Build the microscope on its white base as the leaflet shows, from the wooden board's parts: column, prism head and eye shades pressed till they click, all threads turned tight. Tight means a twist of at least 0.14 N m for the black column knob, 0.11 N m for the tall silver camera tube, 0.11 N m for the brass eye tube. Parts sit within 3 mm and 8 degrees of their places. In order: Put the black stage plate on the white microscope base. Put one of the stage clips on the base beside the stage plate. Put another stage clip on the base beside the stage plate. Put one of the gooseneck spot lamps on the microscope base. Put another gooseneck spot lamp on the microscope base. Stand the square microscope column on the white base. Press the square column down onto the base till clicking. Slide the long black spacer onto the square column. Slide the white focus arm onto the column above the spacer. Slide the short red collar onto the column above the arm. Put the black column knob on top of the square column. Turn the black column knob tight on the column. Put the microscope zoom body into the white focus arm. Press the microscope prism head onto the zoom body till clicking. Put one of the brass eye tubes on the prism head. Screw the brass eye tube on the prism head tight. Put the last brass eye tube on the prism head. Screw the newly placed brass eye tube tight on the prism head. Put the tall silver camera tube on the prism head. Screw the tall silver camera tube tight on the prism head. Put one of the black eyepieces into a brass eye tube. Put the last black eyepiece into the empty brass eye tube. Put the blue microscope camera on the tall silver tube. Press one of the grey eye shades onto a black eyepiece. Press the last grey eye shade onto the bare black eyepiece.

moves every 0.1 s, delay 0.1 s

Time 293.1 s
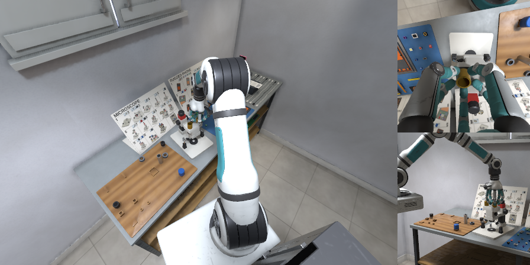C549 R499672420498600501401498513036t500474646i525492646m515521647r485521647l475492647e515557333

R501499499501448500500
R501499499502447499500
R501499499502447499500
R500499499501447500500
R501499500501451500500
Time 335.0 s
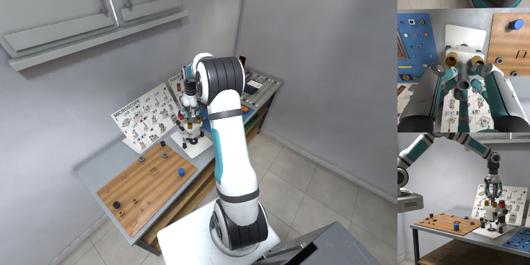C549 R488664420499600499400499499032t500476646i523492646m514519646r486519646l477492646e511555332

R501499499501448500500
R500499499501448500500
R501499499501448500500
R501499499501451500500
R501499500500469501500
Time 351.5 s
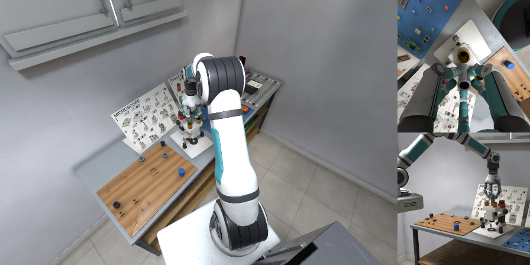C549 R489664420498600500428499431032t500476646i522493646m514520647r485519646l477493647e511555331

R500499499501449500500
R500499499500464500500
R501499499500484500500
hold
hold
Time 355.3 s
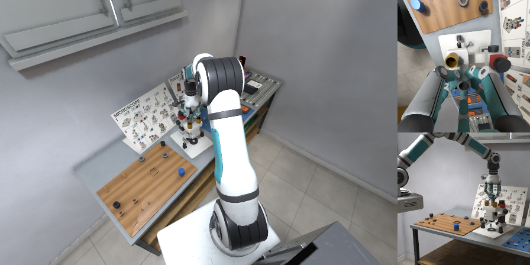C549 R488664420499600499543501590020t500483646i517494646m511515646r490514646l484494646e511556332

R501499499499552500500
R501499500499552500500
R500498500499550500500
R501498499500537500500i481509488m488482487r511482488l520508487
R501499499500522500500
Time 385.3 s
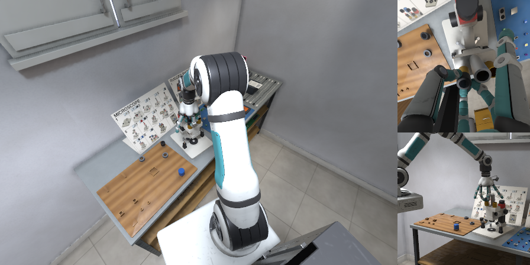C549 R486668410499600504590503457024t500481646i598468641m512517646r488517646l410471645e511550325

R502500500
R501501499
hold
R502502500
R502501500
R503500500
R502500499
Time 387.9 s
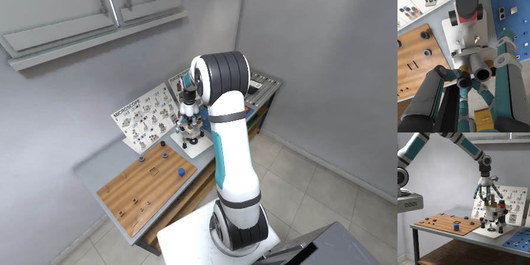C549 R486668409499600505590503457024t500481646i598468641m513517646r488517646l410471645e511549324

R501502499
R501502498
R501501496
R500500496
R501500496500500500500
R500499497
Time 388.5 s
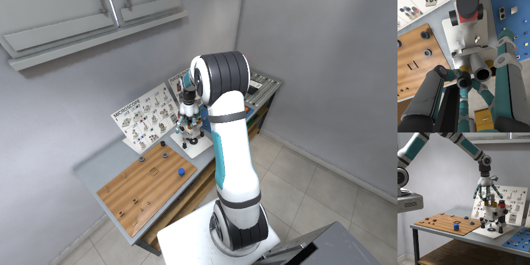C549 R486668409499600505590503457024t500481646i598468641m513517646r489517646l410471645e511549324

R499499498
R499500499
R500501499
R501501499
R501502499
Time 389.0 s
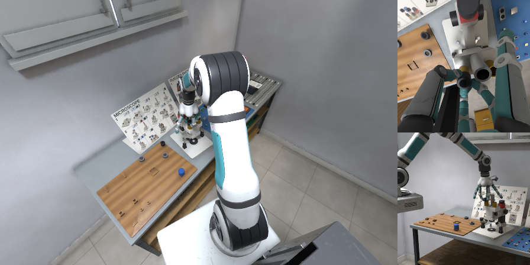C549 R486668409499600505590503457024t500481646i598468641m513517646r489517646l410471645e511549324

R501501498
R499500497
R500500498
R501500500t501520488m488486490r509485491
R501501500
hold
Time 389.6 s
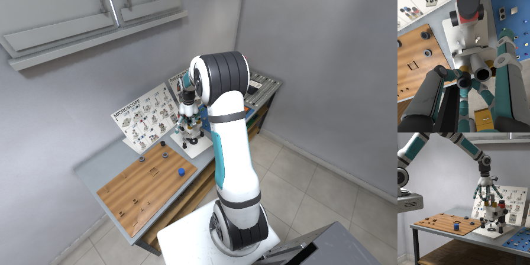C549 R486668409499600505590503457024t500481646i598468641m513517646r489517646l410471645e511550324

R500502499
R500501498
R499500499
hold
R500500500
hold
R500501500
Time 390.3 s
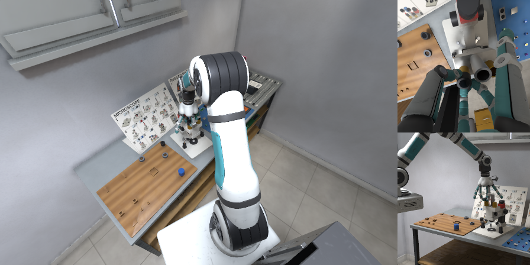C549 R486668410499600504590503457024t500481646i598468641m512517646r488517646l410471645e510550324

R500502499
R499501499
R499500500
hold
R501500500
R501501500
hold
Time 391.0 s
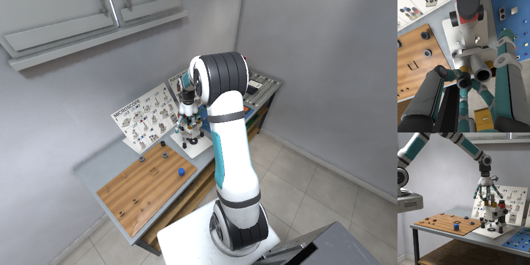C549 R486668410499600504590503457024t500481646i598468641m512517646r488517646l410471645e510550325

hold
R499500500
R499499500
R500500500
R501500500
R501501499
hold
R500501500
R499500501
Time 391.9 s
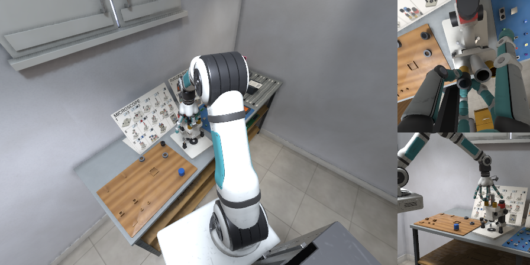C549 R486668410499600504590503457024t500481646i598468641m512517646r488517646l410471645e510550325

R499500502
R499499502
R499498502
R501499500
Rt501519488m490484490r511484490
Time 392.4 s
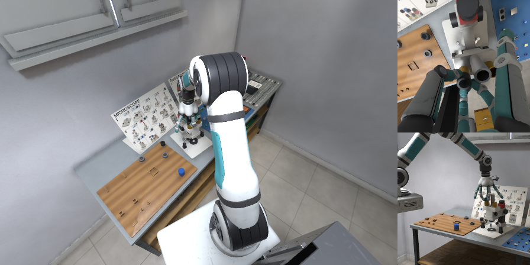C549 R485668410499600504590502457025t500481646i598468641m511517646r488517646l410471645e510550325

R501500499
R500501500
hold
R500501501
R500500502
R500499502
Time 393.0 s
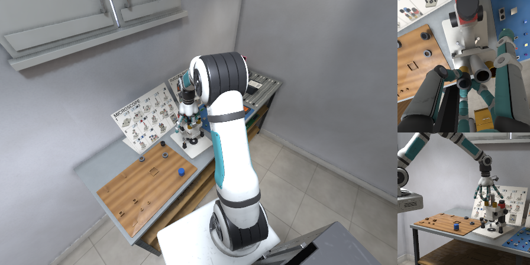C549 R486668410499600504590502457024t500481646i598468641m512517646r488517646l410471645e510550325

R501499500
R502500499
R501501500
R501501500
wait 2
R502500501
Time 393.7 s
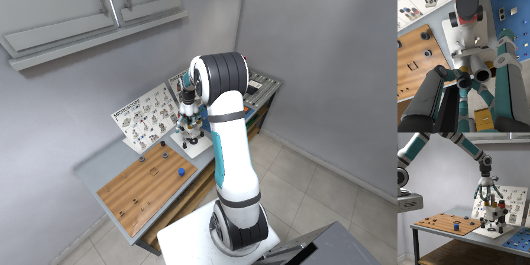C549 R486668410499600504590503457024t500481646i598468641m512517646r488517646l410471645e510550325

hold
R502500499
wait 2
R501501500t500518490m491486491r510487491
Rt500508496i501500500m496494497r505494497
Rt500499500m500500501r500500501
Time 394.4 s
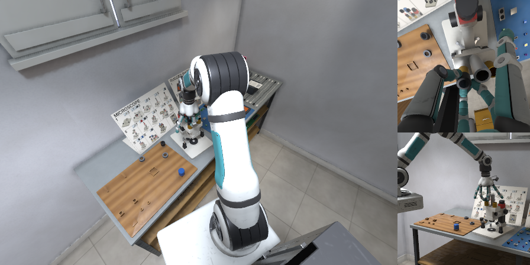C549 R486668410499600504590503457024t500481646i598468641m512517646r487517646l410471645e511550325

Rm500501500r500501500
Rm501501500
Rt500500499i499500501r500500499
R501500499t500498499m501501499r499501499
Rt500493500i502499499m503504500r497504500l496499498
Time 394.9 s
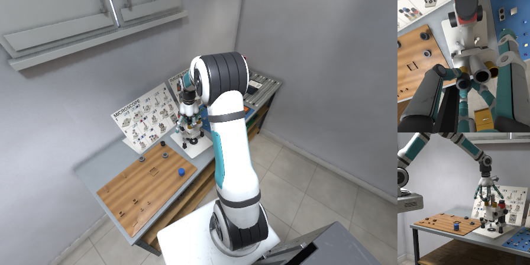C549 R486668410499600504590503457029t500479646i598468641m513518646r486519646l410471645e511550325

Rt500491500i508497494m504505500r495506500l487496493
R501499499t500494501i510497493r497505501l484495490
R501498499i506498495r499502500l486495490
R500491499i504499496l489496491
R499482499500501500500i504498496m501501501l492497493
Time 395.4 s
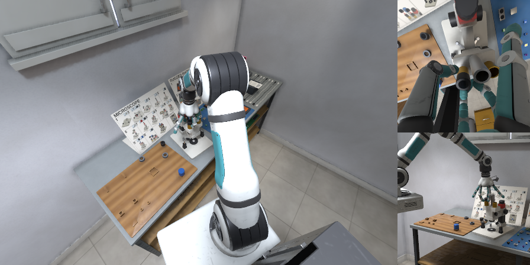C549 R486668410499600504590503457043t500470647i604466637m516523646r483524647l394466635e511550325

R495474499i506498495
R490471499499501500500i505498496
R483478500499501500500i505498496l498499499
R477489500499502500500i504499497
R470502500i504499496
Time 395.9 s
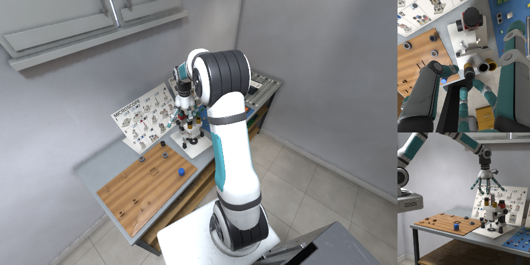C549 R480656410499600504590502456043t500470647i608465633m517524647r483523646l387463629e510548321

R465513500500501500500i504499496
R462524499500502500500
R462530499499502500500
R464535499499502500500
R467537500
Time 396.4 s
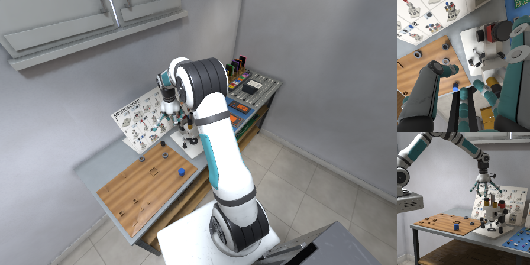C549 R461667410500600502588501452043t500470647i612464629m517524647r483523646l387463629e501555327

R470539500500502501500
R472540500499502501500
R475543500499502500500
R478544499500502500500
R483541499500502501500
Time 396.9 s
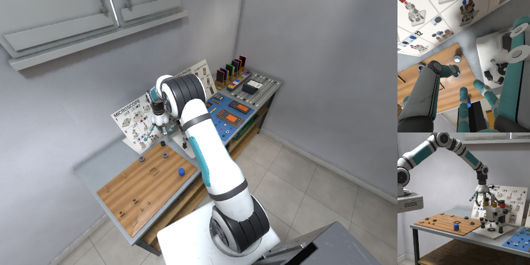C549 R445690410501600500586499449043t500470647i613463629m517524647r483523646l387463629e489569336

R489536500
R496528500
R499519499
R501508499
hold
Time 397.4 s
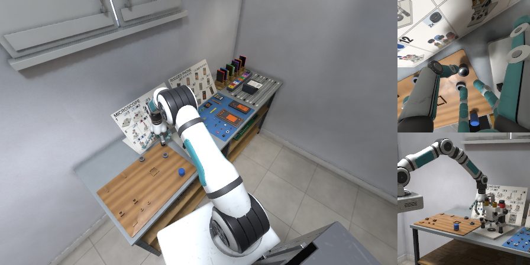C549 R441706410500600500585500448043t500470647i613463629m517524647r483523646l387463629e484582341

R501499500500501500500
R501499500
hold
hold
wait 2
R501505499500499500500
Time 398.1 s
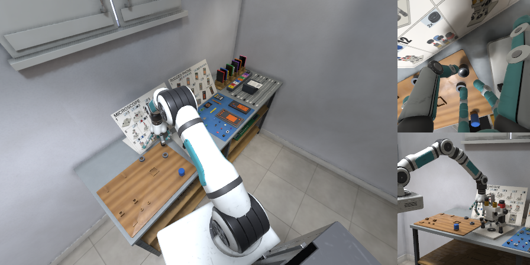C549 R441706410500600500585500447043t500470647i613463629m517524647r483523646l387463629e484582341

R501512498
R501518498
R502519499
R502515499500500501500
R502510499
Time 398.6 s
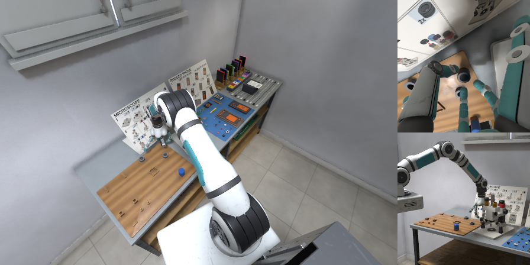C549 R441713410501600500585500448043t500470647i613463629m517524647r483523646l387463629e483586342

R501504500
R501501500
hold
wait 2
R501500499t500504500m498496500r502498500
Rt500507500m496494500r504495500
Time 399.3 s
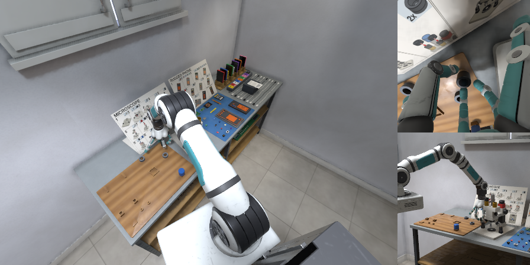C549 R441716410500600500585500448043t500470647i613463629m517524647r483523646l387463629e482588343

Rt500510500m494491500r506492500
Rt500505500m496495499r504494500
Rt500505500m496495499r503496500
Rt500504498m497496498r502498499
Rt500513493i496501504m493491494r506492494l503501503
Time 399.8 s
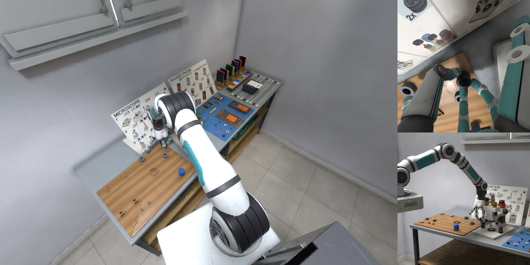C549 R441716410500600500585500448027t500478647i613463629m513517647r487517647l387463629e482588343

Rt500520488i494502505m489485490r510486490l506502505
Rt500521487i494502505m488484489r511485489l506502505
Ri494502505l506502505
R501498500i494502505l506502505
R501492500i494502505l506502505
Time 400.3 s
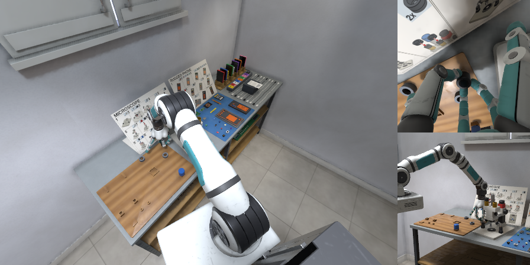C549 R441716410500600500585500448024t500481646i606466635m512517646r488517646l394466635e482588343

R502483500500501500500i494502504l506502504
R503472499500502500500i494502504l505502504
R504463500500503500500
R506455501500504500500i495502503l504501502
R509450501500504500500m489484489l500500499
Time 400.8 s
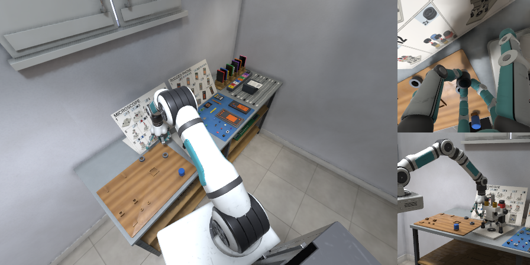C549 R441706410500600500584500446024t500481646i598468641m512517646r488517646l401468640e484581340

R513449502500504500500
R517450502500505500500i497501501
R520451503500505500500
R523452504499505500500t500519488i497501501
R528455505499505500500i497501501
